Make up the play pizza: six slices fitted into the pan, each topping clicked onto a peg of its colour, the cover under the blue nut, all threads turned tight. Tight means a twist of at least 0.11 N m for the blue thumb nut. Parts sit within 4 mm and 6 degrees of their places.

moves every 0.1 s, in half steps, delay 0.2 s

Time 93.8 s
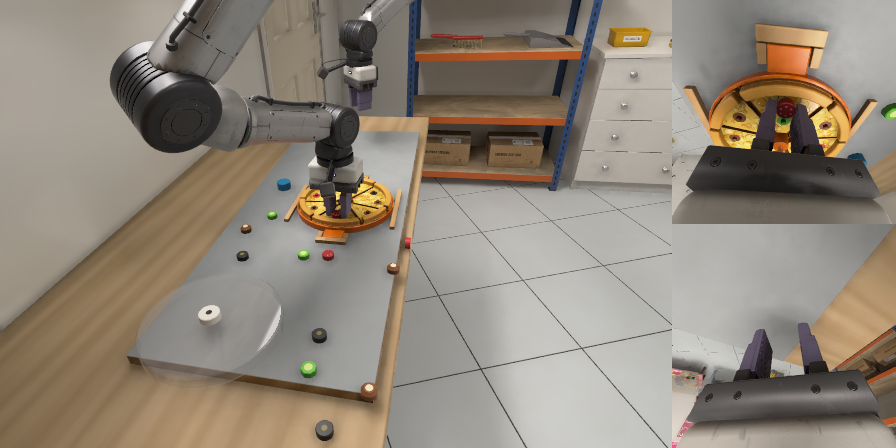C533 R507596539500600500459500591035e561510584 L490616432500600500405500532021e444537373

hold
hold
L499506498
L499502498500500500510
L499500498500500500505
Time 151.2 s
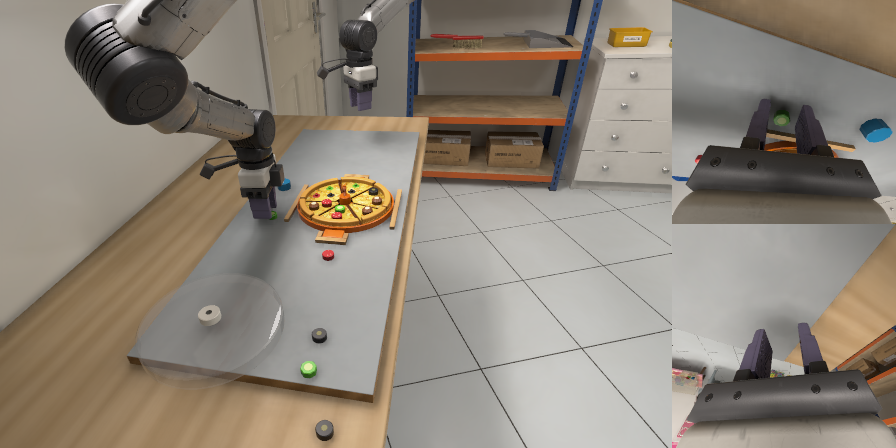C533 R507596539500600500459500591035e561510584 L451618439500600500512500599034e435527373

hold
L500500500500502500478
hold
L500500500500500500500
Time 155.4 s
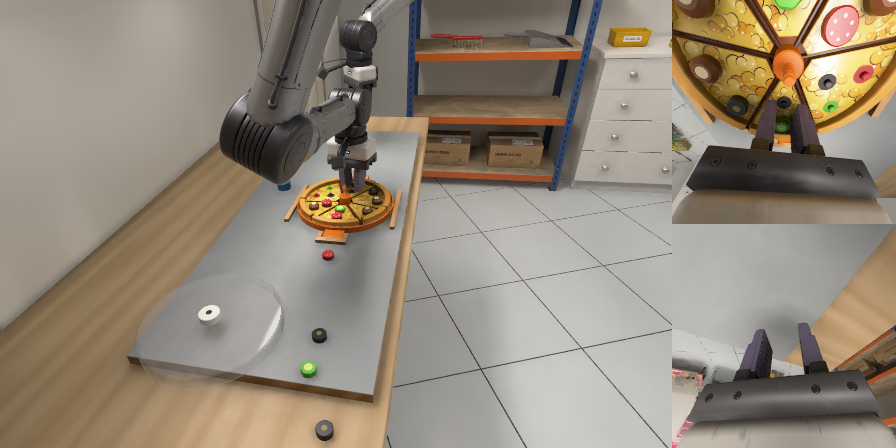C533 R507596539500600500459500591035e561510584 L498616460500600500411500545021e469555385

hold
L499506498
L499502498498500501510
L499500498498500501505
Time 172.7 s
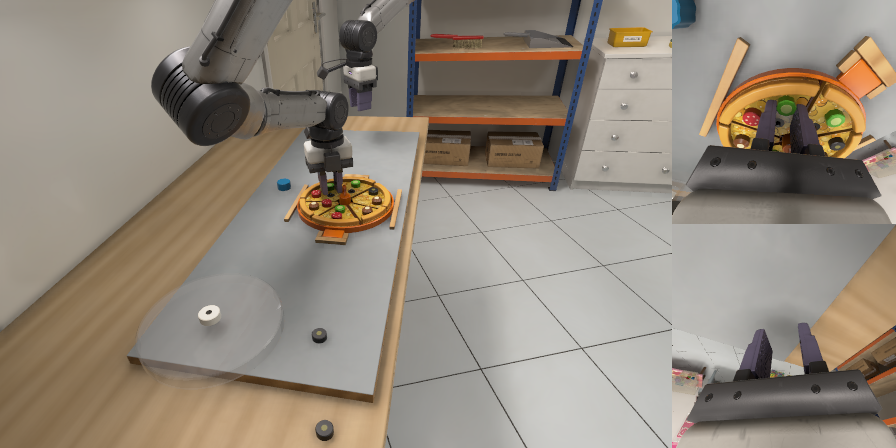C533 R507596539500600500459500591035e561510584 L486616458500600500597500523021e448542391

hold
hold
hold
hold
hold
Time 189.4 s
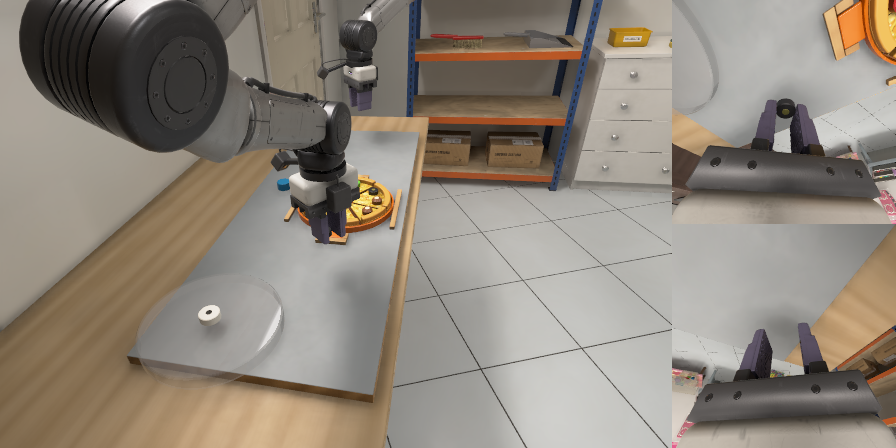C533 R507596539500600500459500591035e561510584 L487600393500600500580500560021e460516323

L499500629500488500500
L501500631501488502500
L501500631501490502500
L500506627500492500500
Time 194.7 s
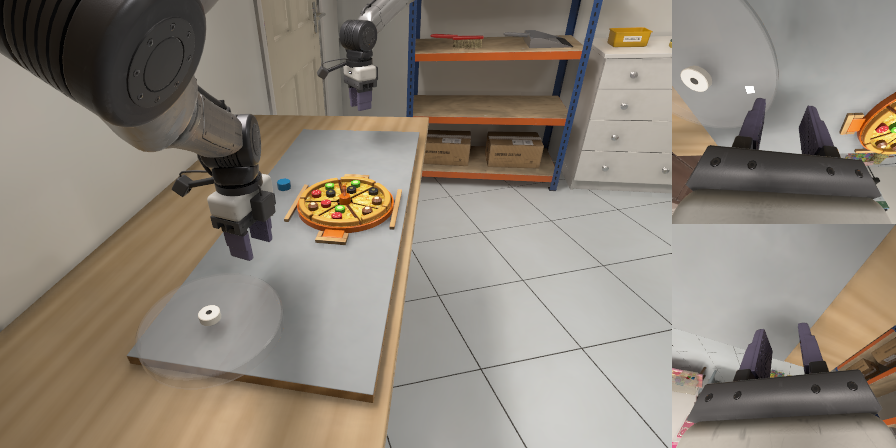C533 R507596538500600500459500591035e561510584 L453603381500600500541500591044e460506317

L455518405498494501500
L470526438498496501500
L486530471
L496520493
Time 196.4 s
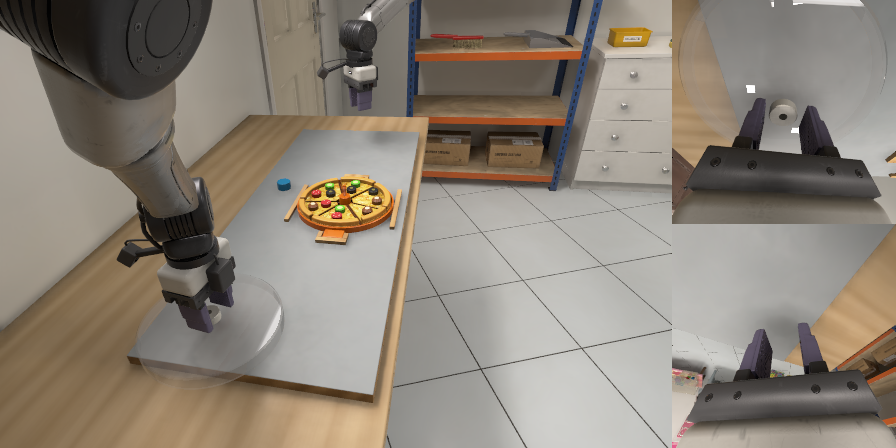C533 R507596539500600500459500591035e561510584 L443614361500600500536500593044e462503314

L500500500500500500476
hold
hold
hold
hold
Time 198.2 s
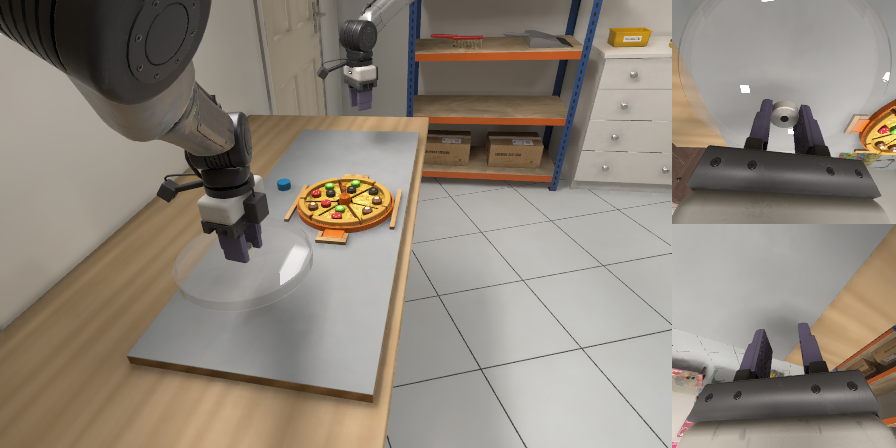C533 R507596539500600500459500591035e561510584 L458599385500600500536500593029e460508317

L563500607
L563502607
L563500607
L563500607
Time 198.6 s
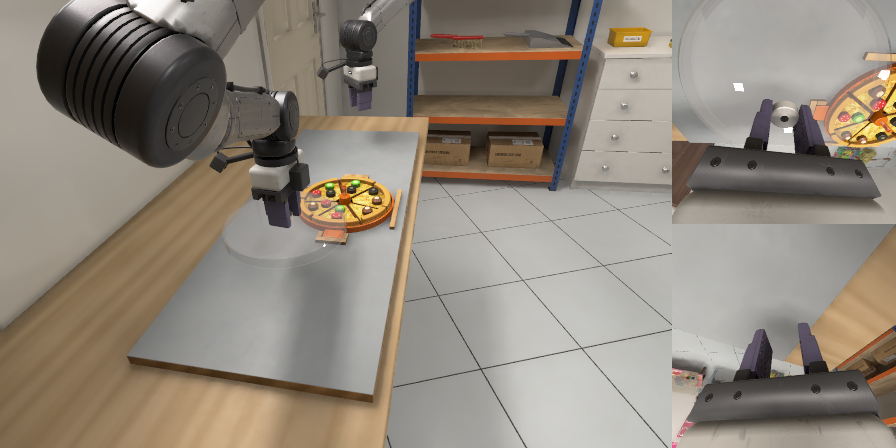C533 R507596539500600500459500591035e561510584 L471600408500600500536500593029e457526333

L561500606
L561500606
L557502600
L552504591
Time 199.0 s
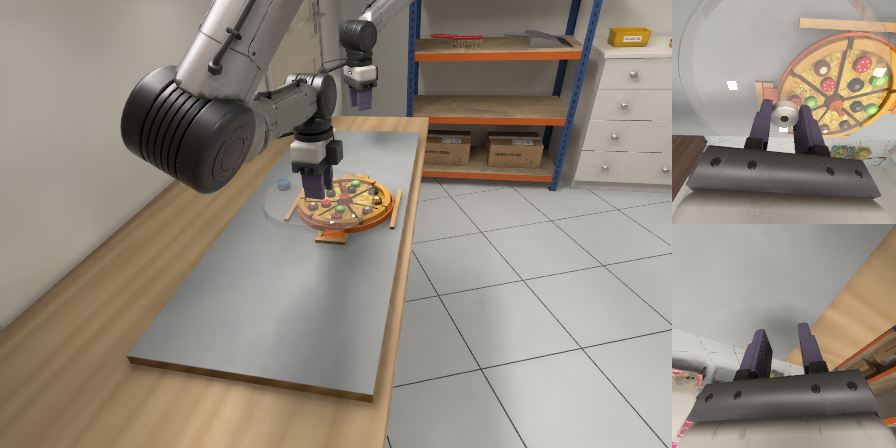C533 R507596539500600500459500591035e561510584 L483600428500600500536500593029e458538349

L539508566
L523510539
L510508514
hold
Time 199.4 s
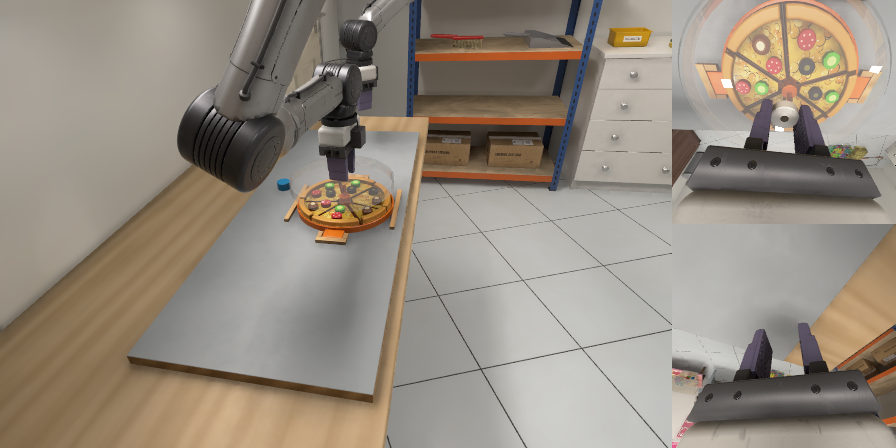C533 R507596539500600500459500591035e561510584 L494601445500600500536500593029e462550370

hold
hold
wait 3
L500512500
L500522500
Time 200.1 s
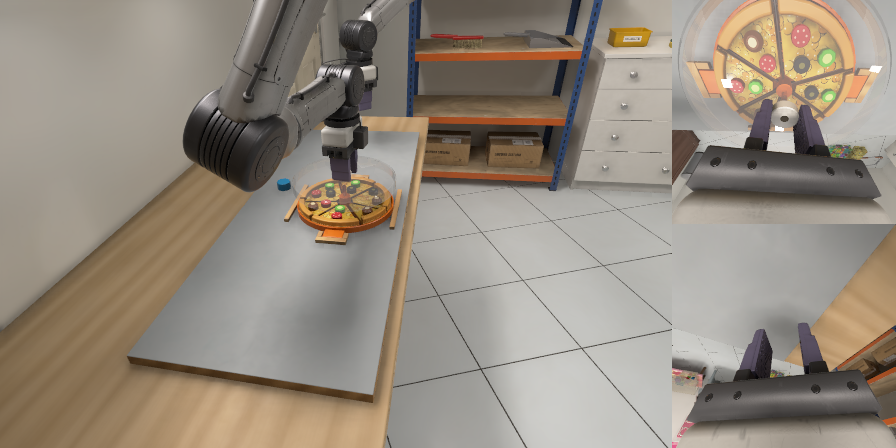C533 R507596539500600500459500591035e561510584 L494602446500600500536500593029e463550371

L500528500
L500526500
L500516500
hold
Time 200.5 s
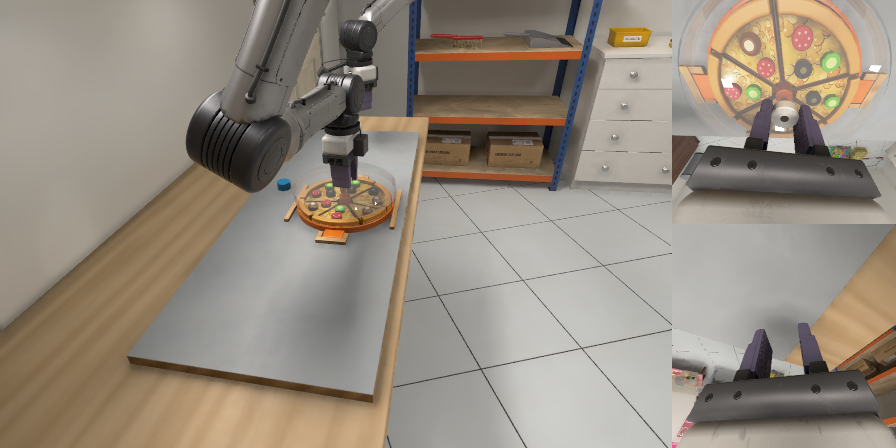C533 R507596539500600500459500591035e561510584 L494607446500600500536500593029e464551371

hold
hold
L499508498
L500518500
L500522500
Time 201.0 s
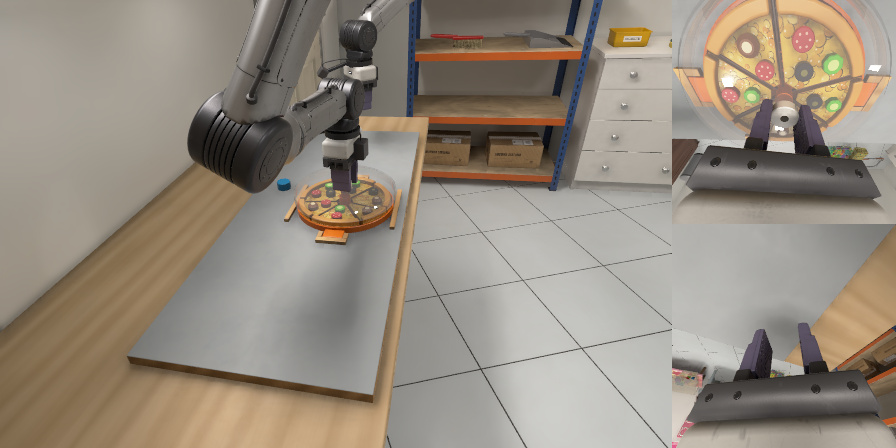C533 R507596539500600500459500591035e561510584 L494608446500600500536500593029e464551371

L500520500
L500512500
hold
hold
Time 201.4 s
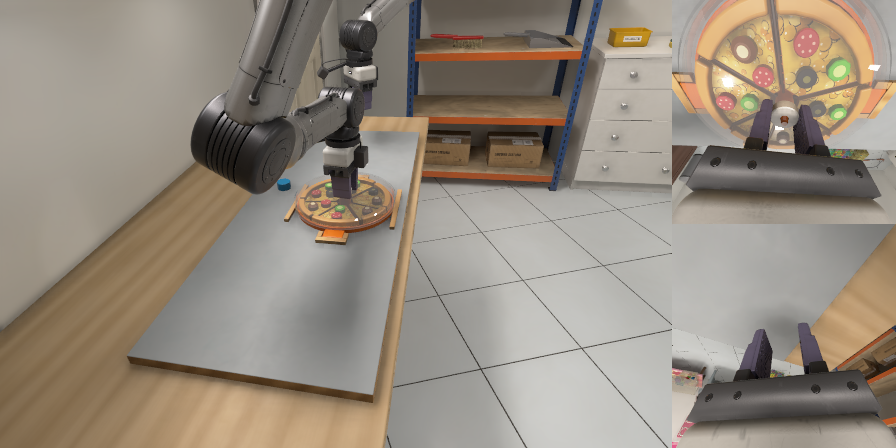C533 R507596539500600500459500591035e561510584 L494612446500600500536500593029e465551371

L500502500500500500510
hold
hold
hold
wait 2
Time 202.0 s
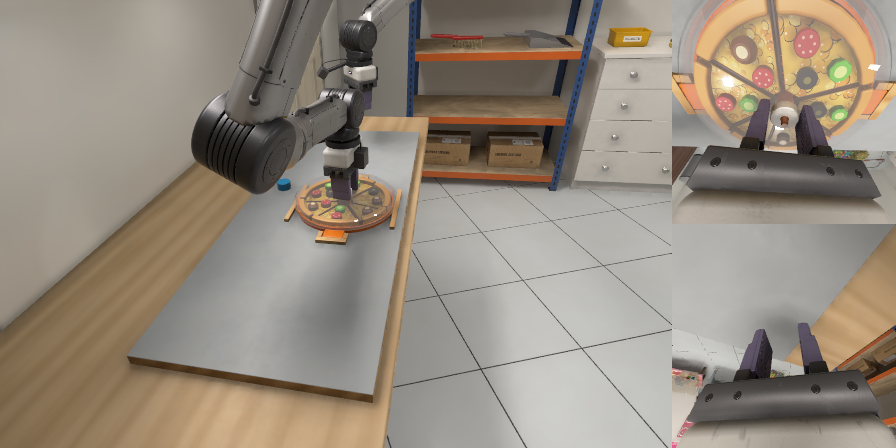C533 R507596539500600500459500591035e561510584 L494612446500600500536500593039e465551371

L498484501500498500500
L495472504500492500505
L483470513500468500500
L470474521500442500500
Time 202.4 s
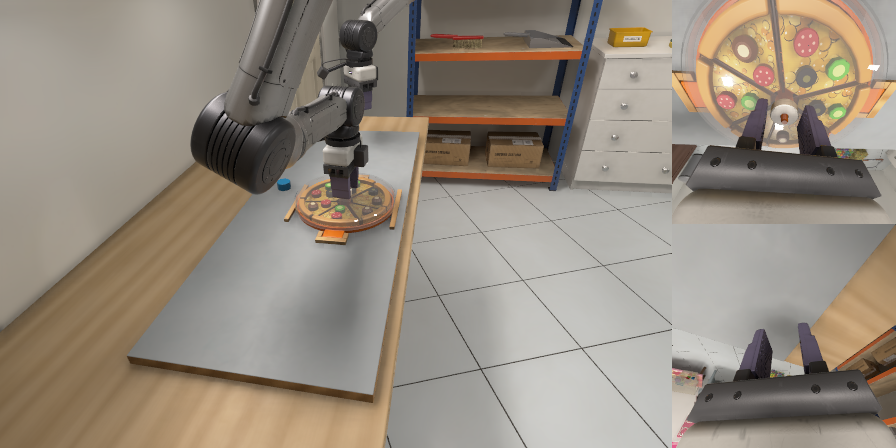C533 R507596539500600500459500591035e561510584 L493609446500600500533500594039e464551371

L463482525500426500500
L463492525500422500500
L465498524500420500500
L467498524500420500500
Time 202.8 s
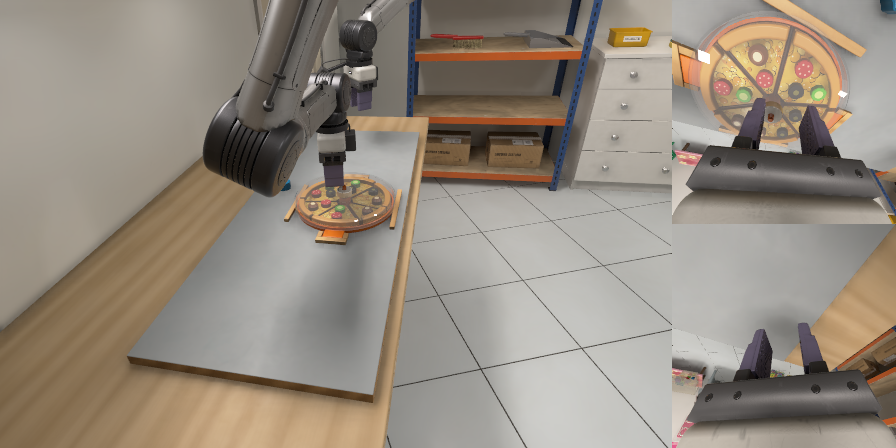C533 R507596539500600500459500591035e561510584 L486606451500600500484500599044e469554371

L469500523500420500500
L470500521501420502500
L472500520501420502500
L472500520500420500500
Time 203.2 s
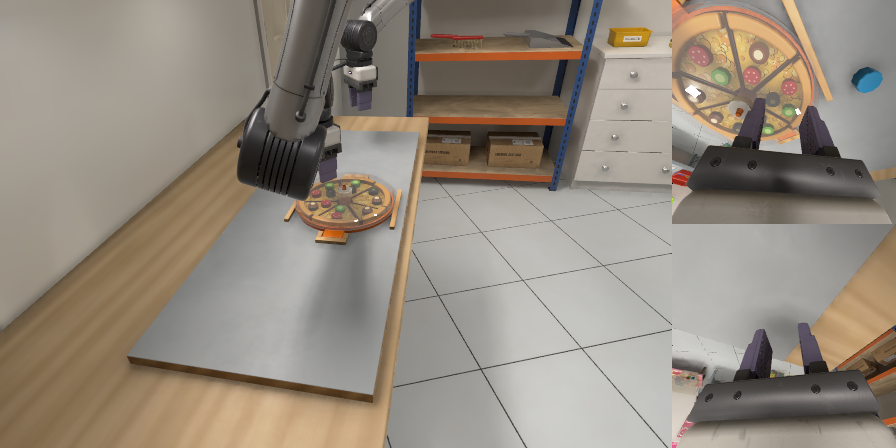C533 R507596539500600500459500591035e561510584 L480605455501600500437500577044e475557373

L470500521500420500500
L470500521501418502500
L472500518500420500500
L472500518500420500500
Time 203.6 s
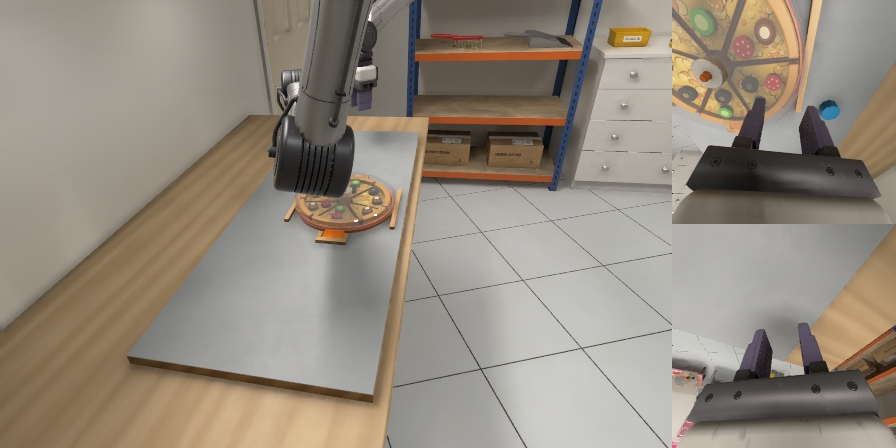C533 R507596539500600500459500591035e561510584 L474605460500600500402500520044e487561380

L469500521500420500500
L469500523499420502500
L465502524499420502500
L463506525500420500500
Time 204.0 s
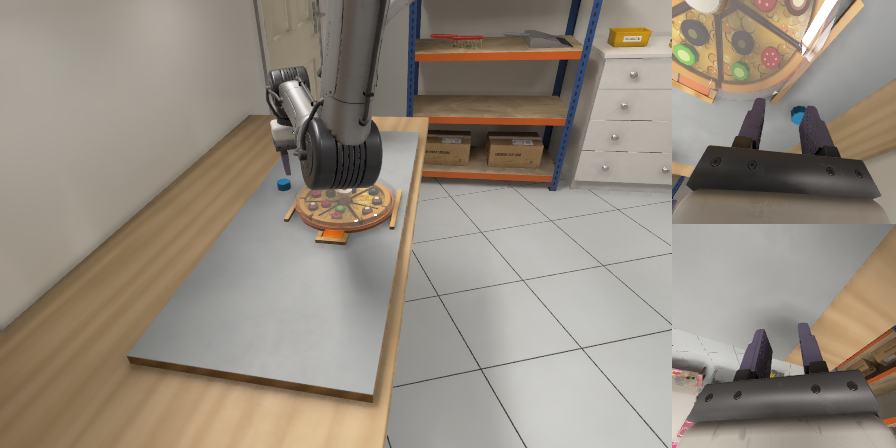C533 R507596539500600500459500591035e561510584 L468605464500600500405501468044e493563385

L463514525500424500500
L465522524501432502500
L476528517501458502500
L488528510500482500500
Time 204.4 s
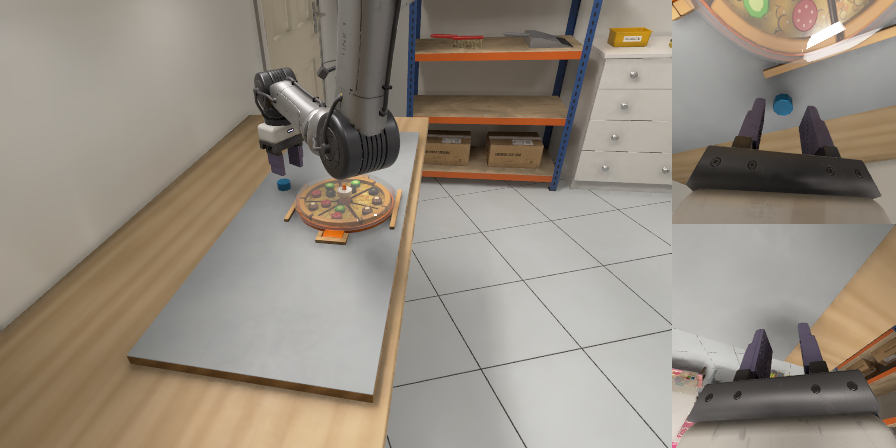C533 R507596539500600500459500591035e561510584 L460608470500600500438500421044e500563397

L495518504
hold
L498500501
hold
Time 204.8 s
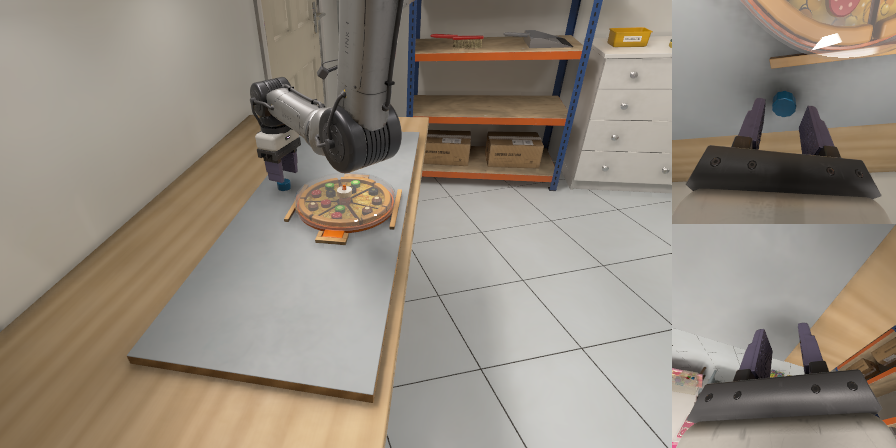C533 R507596539500600500459500591035e561510584 L458612472500600500450500413044e501563402

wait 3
L500514500
L500526500
L499532498
L498530501
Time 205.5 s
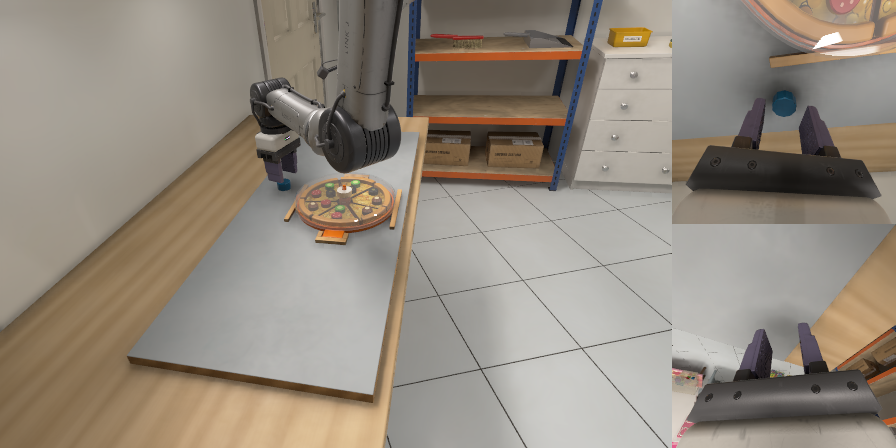C533 R507596539500600500459500591035e561510584 L458614471500600500450500414044e501563402

L498520501
hold
hold
L499500498500500500476
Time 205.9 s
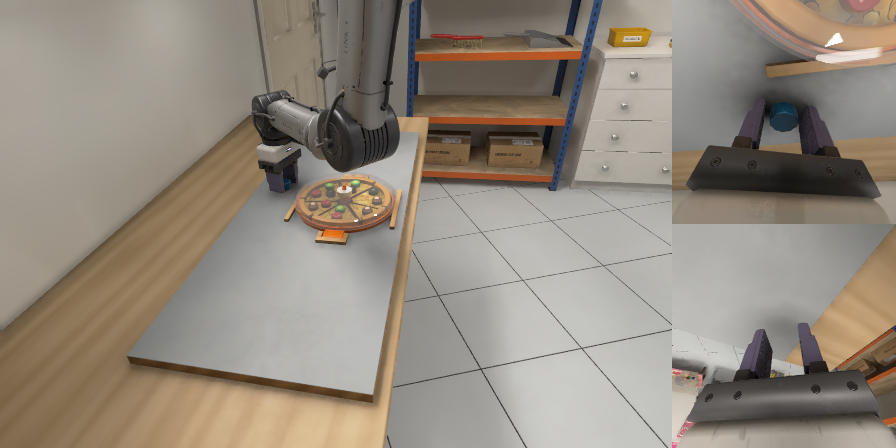C533 R507596539500600500459500591035e561510584 L457619472500600500450500414044e500563403

hold
L500500500
hold
hold
hold
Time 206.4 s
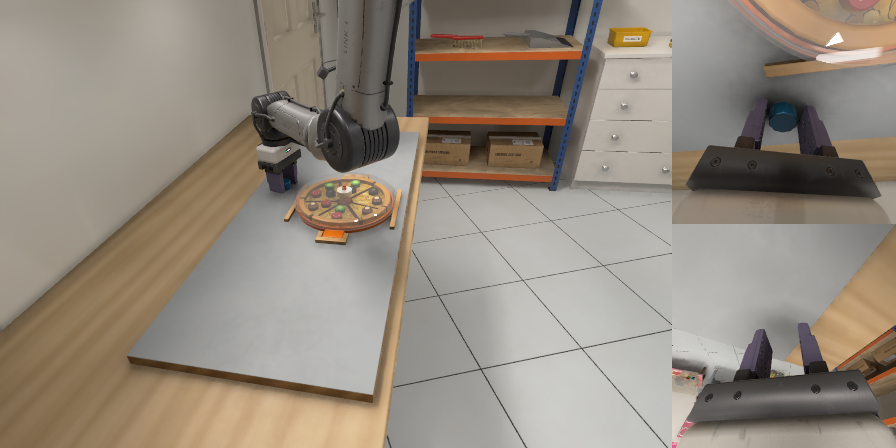C533 R507596539500600500459500591035e561510584 L457619471500600500450500414032e500563403

hold
hold
L500484500
L500464500500494500500
L502442499500470500500
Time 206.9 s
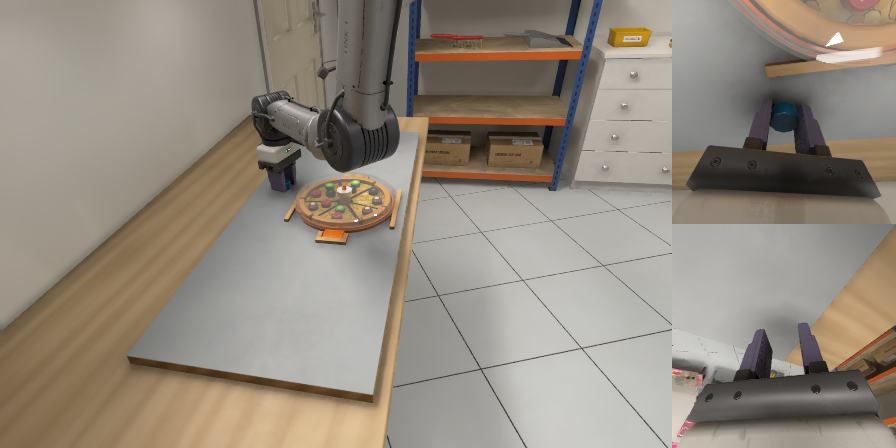C533 R507596539500600500459500591035e561510584 L457619471500600500450500414030e500563403

L506426498500444500500
L516426491500428500500
L524436483500422500500
L536458473498420501500e561498502
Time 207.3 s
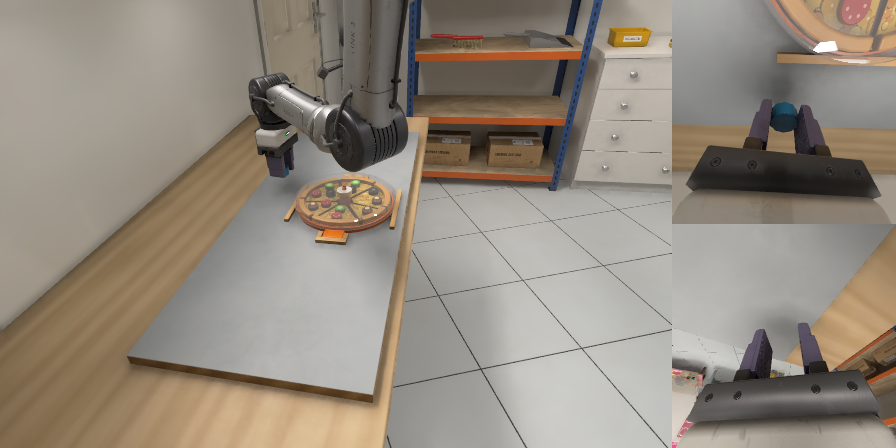C533 R507596539500600500459500591035e561510584 L458606471500600501476501403030e509563406

L545474469498418501500e562496491
L551488465500418500500e561496481
L553496467499418498500e565494480
L551500465499420498500e562492477
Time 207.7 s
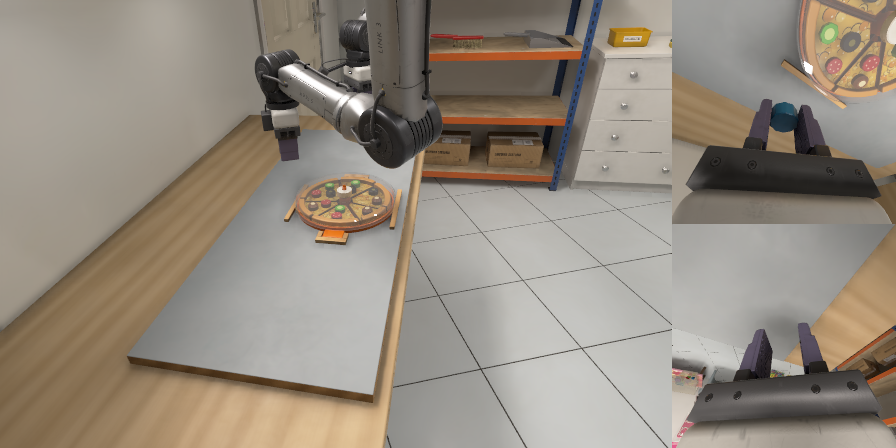C533 R507596539500600500459500591035e561510584 L465598466499600500527500404030e519562405

L551500465500420500500e569486481
L554502462500420500500e570484476
L562502460500420500500e579478478
L565502457498424501500e578474468
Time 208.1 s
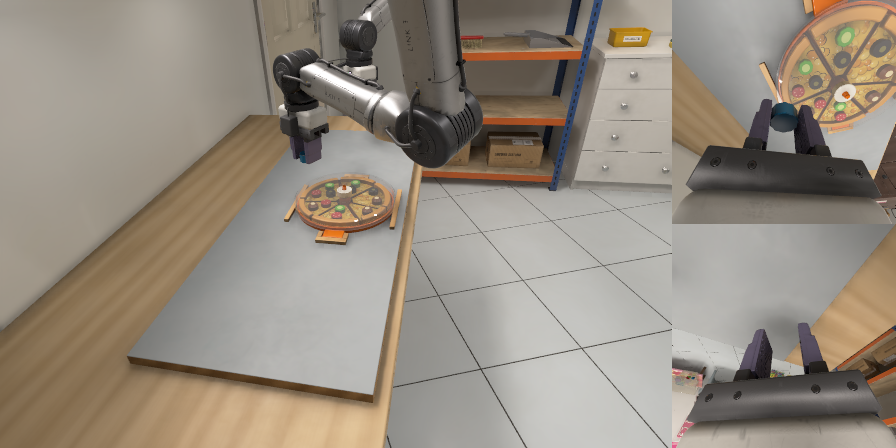C533 R507596539500600500459500591035e561510584 L477597457500600500582500442030e537559399

L567504456498432501500e578468468
L552508465500460500500
L535512476500486500500
L515508487500498500500
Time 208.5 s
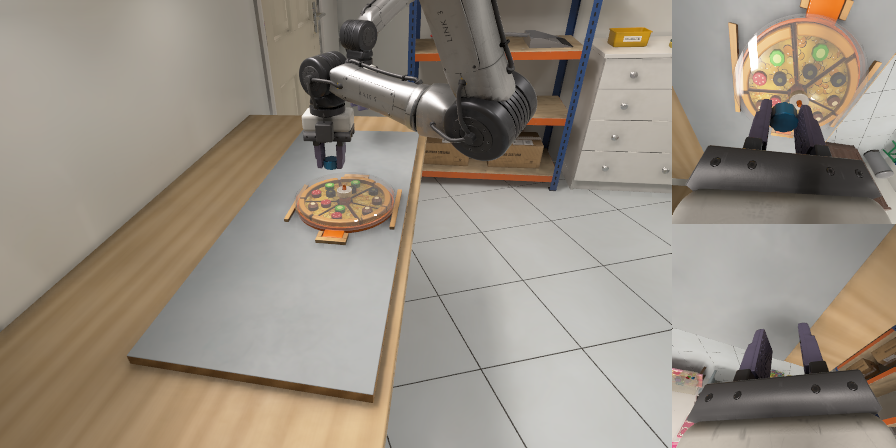C533 R507596539500600500459500591035e561510584 L491598448500600500600500491030e553553393

hold
hold
hold
hold
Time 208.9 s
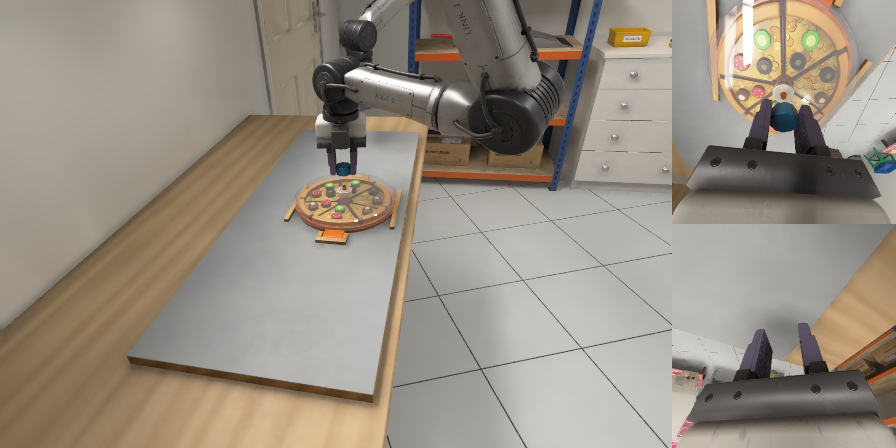C533 R507596539500600500459500591035e561510584 L494599446500600500600500493030e555552391

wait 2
L501514502
L499526502
L498532501
L500530500
L500522500
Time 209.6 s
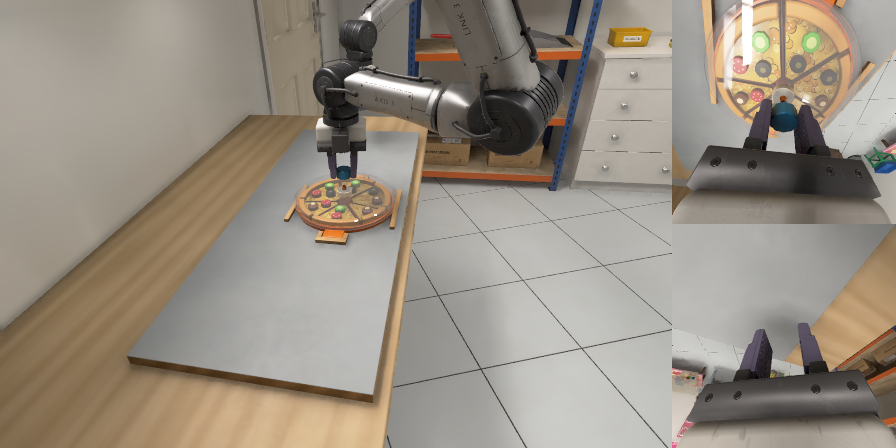C533 R507596539500600500459500591035e561510584 L494602446500600500600500493030e554552391

L500512500
L500506500500510500500e488506487
L500504500500526500500
L499504498500550500500
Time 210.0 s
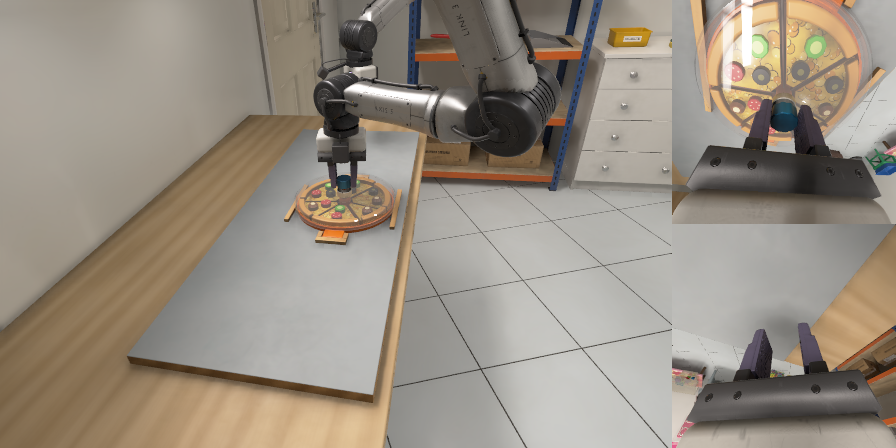C533 R507596539500600500459500591035e561510584 L493607446500600500600500493030e553553390

L500502500500568500500
L500502500500578500500e442524448
L500500500500574500500
L499500498500546500500
